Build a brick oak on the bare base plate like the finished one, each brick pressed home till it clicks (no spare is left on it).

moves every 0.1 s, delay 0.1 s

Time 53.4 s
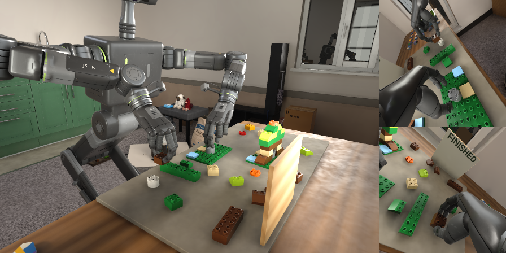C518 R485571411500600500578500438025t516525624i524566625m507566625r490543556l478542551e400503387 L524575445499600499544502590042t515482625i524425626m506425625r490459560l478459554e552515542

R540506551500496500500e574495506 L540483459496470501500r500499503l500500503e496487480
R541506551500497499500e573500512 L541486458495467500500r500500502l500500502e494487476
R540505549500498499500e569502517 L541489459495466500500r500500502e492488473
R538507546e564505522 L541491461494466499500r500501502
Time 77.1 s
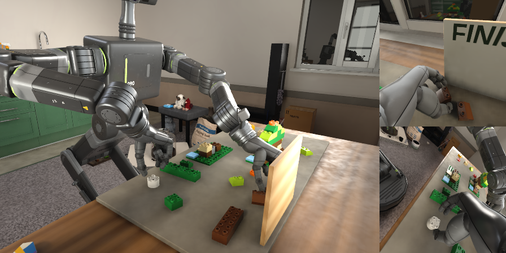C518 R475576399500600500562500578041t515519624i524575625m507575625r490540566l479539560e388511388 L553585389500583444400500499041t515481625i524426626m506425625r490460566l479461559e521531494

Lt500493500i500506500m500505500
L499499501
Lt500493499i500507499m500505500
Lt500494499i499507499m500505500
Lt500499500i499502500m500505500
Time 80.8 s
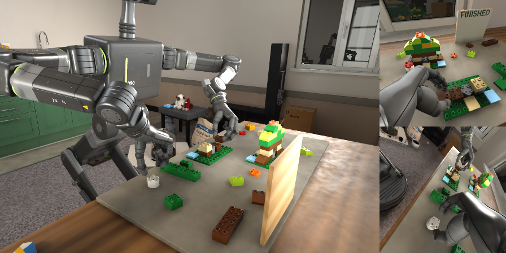C518 R475576399500600500562500578041t515519624i524575625m507575625r490540566l479539560e388511388 L528579465466582455420500560025t514473624i524433625m506432625r490458556l478458551e551523574

L500504501
hold
hold
hold
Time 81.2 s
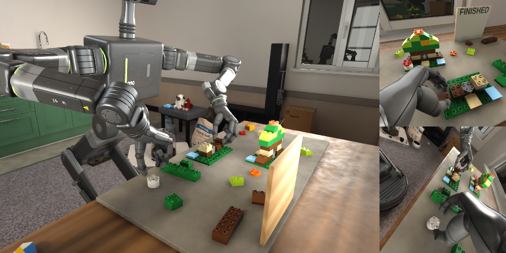C518 R475576399500600500562500579041t515519624i524575625m507575625r490540566l479539560e388511387 L528581465466583455421500561025t514473624i524433625m506432625r490458556l478458551e551524574

R500503501 L498500498500498500500
R500508501 L497502495499496500500
R500514501 L497502495
R500516501 L499502498
R500513502 L499502500
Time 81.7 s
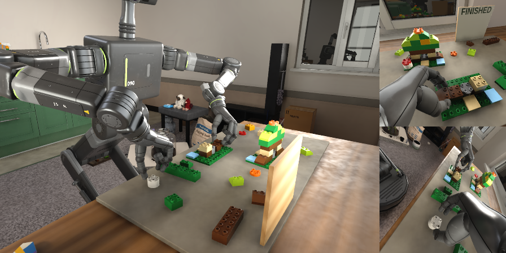C518 R475580399500600500562500579041t515519624i524575625m507575625r490540566l479539560e389512387 L528582463467582453419500558025t514473624i524433625m506432625r490458556l478458551e551526572

R500509502t500502500i500497500m500497500 L499504501
Rt500504500i500495500m500495500 L499505501
R500501501t500504500i500495500 L500507502
Rt500504500i500495500m500495500 L500509502
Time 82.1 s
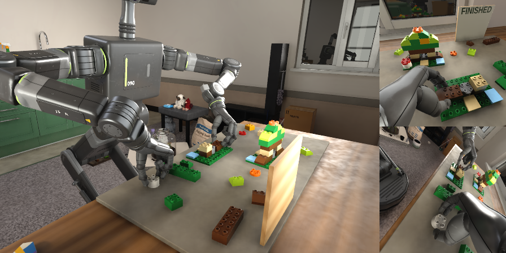C518 R475584399500600500562500579035t515521624i524571625m507571625r490540566l479539560e390513387 L527583463467582453419501558025t515473624i524433625m506432625r490458556l478458551e551527572

Rt500503500i500495500m500495500 L500511502501499500500
Rt500503500i500495500m500495500
R500499500t500504500i500495500m500495500 L500510502
Rt500499500i500497500m500501500
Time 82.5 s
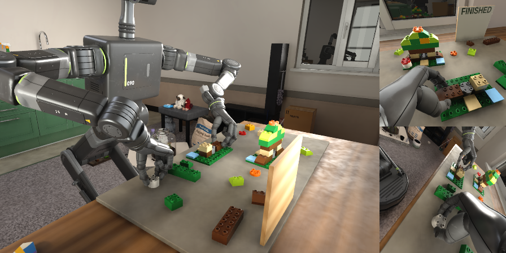C518 R475584399500600500562500579027t515523624i524566626m507566625r490540566l479539560e390513387 L528583463468582453418502558025t515473624i524433625m506433624r490458556l478458551e551528572

Rt501512497i499494498m499495497r500500499l500500499
Rt502525492i498489496m499489495r500500497l500500497
Rt502526492i498489496m499488496l501500497
Rt502523493m500490496r500500497
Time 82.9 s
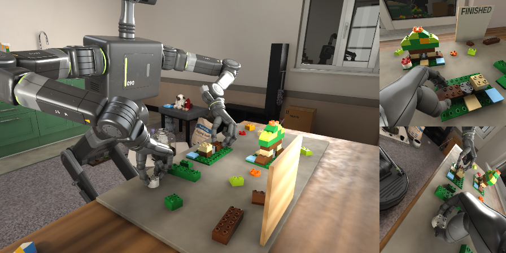C518 R475584399500600500562500579024t515525624i524564625m506565624r490540564l479539558e390513387 L528583463468582453419502558025t515473624i524433625m506433624r490458556l478458551e551528572

R502499500m500489496r500500497l501501497
Rt502523493i499488496r500500497
Rt502524493r500500497
Ri498488496r500500497l500500498
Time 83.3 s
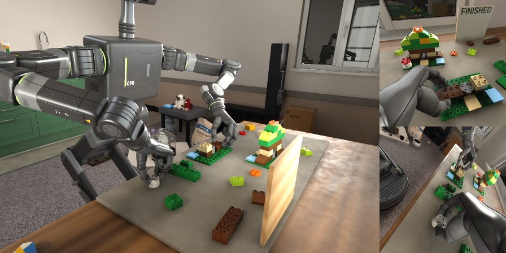C518 R475584399500600500562500579024t515526624i524564625m506565625r491540561l479540555e390513387 L528583463468582453419502558025t515473624i524433625m506433624r490458556l478458551e551528572

Rt502525492m500488496l500500498
Rt502526491r500501497
Ri498487496m500487495l500501499 L500511502
Rt503527491l500501499 L500513502
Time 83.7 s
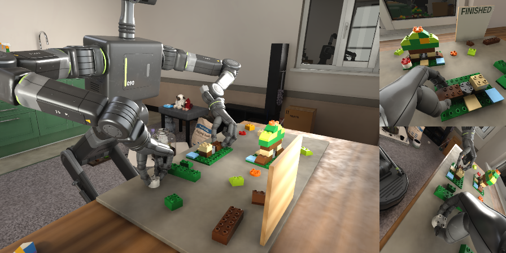C518 R475584399500600500562500579024t515526624i524564625m506565625r491540558l479540552e390513387 L528583463468582453419502558025t515473624i524433625m506433624r490458556l478458551e551528572

Ri498486495r499501499 L500514503
Rt503528490m499486494l500501499
Rt503529490r499501499 L500514502
Rt503530489i497486495r500502499
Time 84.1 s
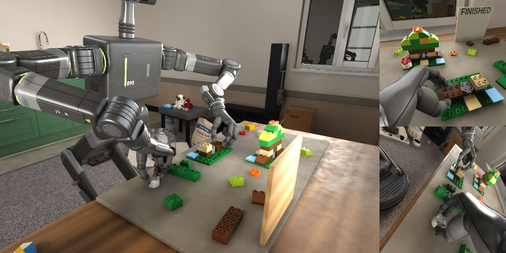C518 R475584399500600500562500579023t515526624i524564625m506565625r490541557l478541551e390513387 L528583463468582452419502558025t516473624i524433625m507433624r490458556l478458551e551528572

Ri497485495m499485494
Rt504531489 L500513502t502475492i498513497m499511497r500499500
Rt504532488i498484494m499485493 L500508502t501491498i499504499m500504499
L499502501t500501500i500499500m500499500r500501500e502497496
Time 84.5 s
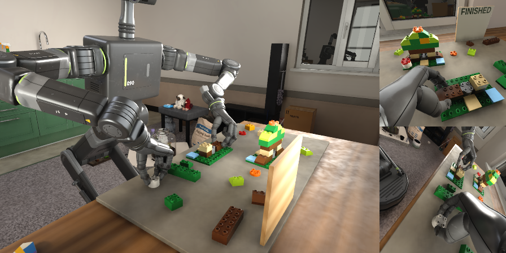C518 R475584399500600500562500579023t515526624i524564625m506565625r490543556l478542551e390514387 L528583463468582453419502558026t516473624i524433625m507433624r490457556l478458551e551528572

Re500497500 L499500500t500501500i500499500r500501500
L499499501t500502500i500498500m499498500
L499495501t500502500i500498500m500498500
R499499501 L499491501501500499500t500503500i500497500m500496500
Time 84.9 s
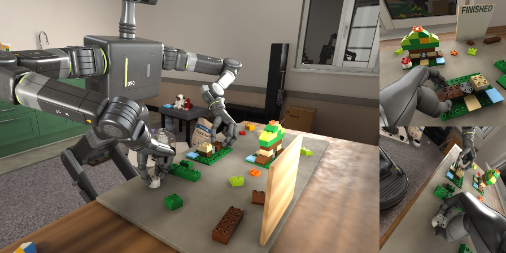C518 R475584399500600500562500579023t515526624i525564625m505565625r490543556l478542551e390513387 L527583463468582454418500558031t515476624i524430625m507430624r490458556l478458551e551526571

L499484500507500495500
L498482500513500491500t500497500i499504500m499501501r500501510l501503509
L495485501517500489500t500495500i499506500m499508501
L493492503518500488500m500510501
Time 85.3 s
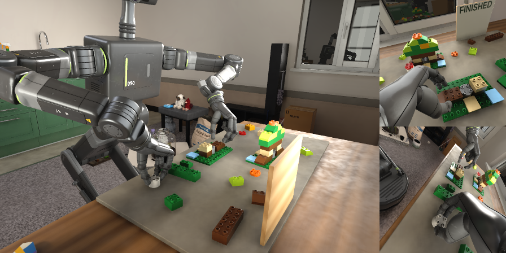C518 R475584399500600500562500579023t515526624i525564625m505565625r490543556l478542551e390513387 L527577463477591466418500557029t515476624i524432626m506430625r490460564l479461557e553519564

L493496504518500488500t500496500i500506500m500504500e503479461
L493498505518500487500t500497500m500503500e501478459
L495499503518500487500t500497500i500503500
L496500501517500489500t499497500
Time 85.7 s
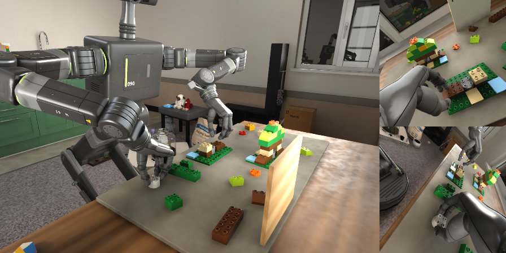C518 R475584399500600500562500579023t515526624i525564625m505565625r490543556l478542551e390513387 L525577465494599490418501558019t516472624i524438626m506437625r490459566l479461560e553511548

L497501501511500493500i500502499m500501499
L498502501t500493499i500504499m500504499r500500498l500499498
L500502502t501500500i500501500m500501500r500501500l500499500
L501503501500500500500t501496499i500501500m500502500r500500499l500500499
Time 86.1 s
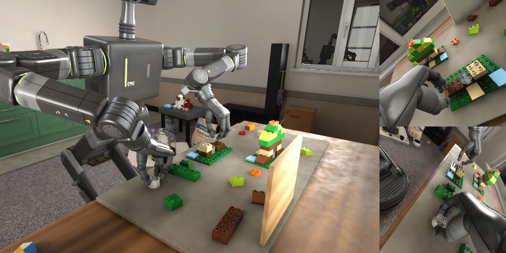C518 R475584399500600500562500579023t515526624i525564625m505565625r490543556l478542551e390513387 L525578466500600500418500558012t515467624i524441625m506440625r490460565l479460558e552510541

L500504501t500502501i500497501m500498501r500500501l500500501
L500505501
L500506502i500498500
L501507503
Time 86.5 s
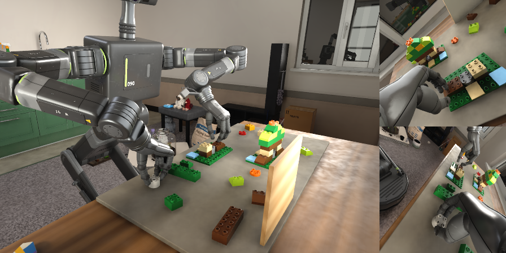C518 R475584399500600500562500579023t515526624i525564625m505565625r490543556l478542551e390513387 L525579466500600500418500558015t515469625i523440625m506438625r490460566l478460559e552511541

L501508504
L501509504i501497501
L500509504i501496502
Li501495502
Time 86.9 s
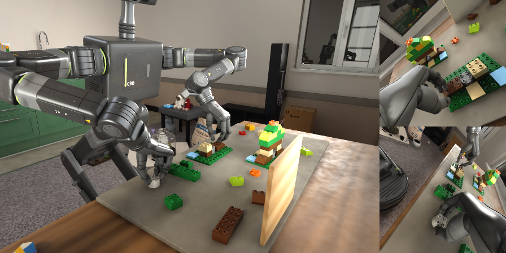C518 R475584399500600500562500579023t515526624i525564625m505565625r490543556l478542551e390513387 L526580466501600498418502558014t515469625i523442624m506438625r490460566l478460559e552512541

Li501493503
hold
Li501492503
R501495501 L498506504i501491503
R501488502 L496502504i501490503
R507481509 L494499504
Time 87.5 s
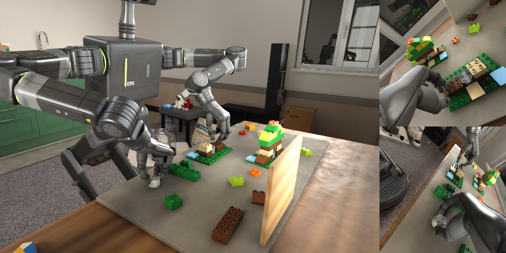C518 R475582399500600500562500579023t515526624i525564625m505565625r490543556l478542551e390513387 L525580466501600499418501558016t515469625i523439625m506438625r490460566l478460559e552512541

R516477521 L494496504i501492502
R524476534t502532487i496483494m500486494e519488498 L495493503
R529478543e528486498 L497490502i500498500
R529481549e530488498 L501487502500501500500i500503499
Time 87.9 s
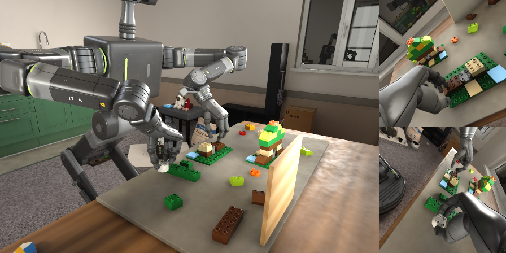C518 R484574410500600500562500579023t515526624i523564625m505565625r490543556l478542551e397508386 L523577467500600500418500558020t515469625i524431627m506438625r490460566l478460559e552510541

R527485552e532491499 L505488504500503500500i499506499
R524489553e534489501 L514486507500507500500t500505500i500501499m500495500
R521493555e536488503 L525482510500511500500t500510500i500493499m500490500
R521498556e541490505 L533481514500515500500t500512500i500490499m500488500e502485550
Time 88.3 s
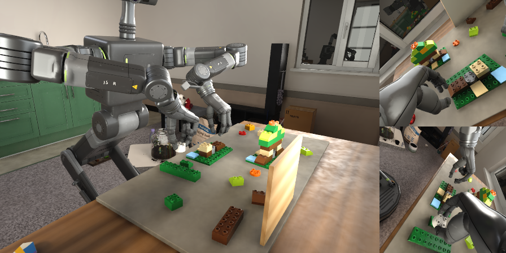C518 R494569431500600500561500579023t514526624i523564625m505565625r490543556l478542551e410504387 L529572469500600500424500565025t515473625i524433626m506433625r490460566l478460559e553506549

R526498554500499500500e547490509 L537481516500518500500m500492500e499487554
R531498551e553490513 L536480516499519500500e495490552
R535499549e556492518 L535481516500519500500
R535503547e554495521 L531482517500519500500
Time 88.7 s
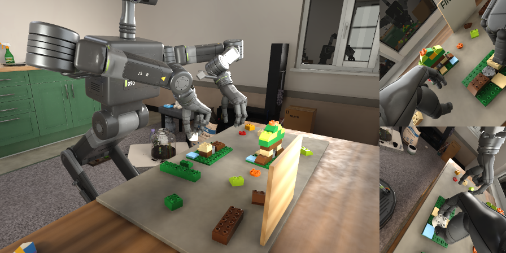C518 R506569452499600500561501579023t514526624i523564625m505565625r490543556l478542551e431500391 L543564475500600500442500582041t515481625i524425625m506425626r490460566l478460559e552502570

R536507545e553499525 L526481519500519500500
R530515538e546506524 L518484525500519500500
R522522528e534511519 L510489531500519500500
R511522515e521513512 L504500533500519500500
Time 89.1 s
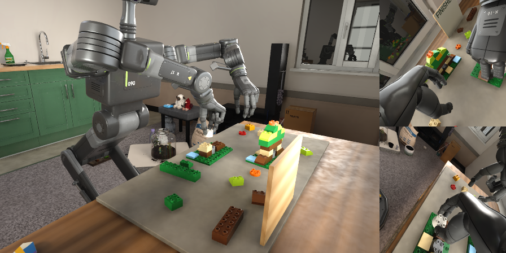C518 R519575467499600500561501580023t514526624i523564625m505565625r490543556l478542551e450501400 L552559485500600500465500594041t515481625i524425625m506425626r490460566l478460559e548501586

R505516506e510509506 L501510531500519499500
R500510501 L500520525500516499500
L499524515500513500500
R499502500 L499522507501509500500
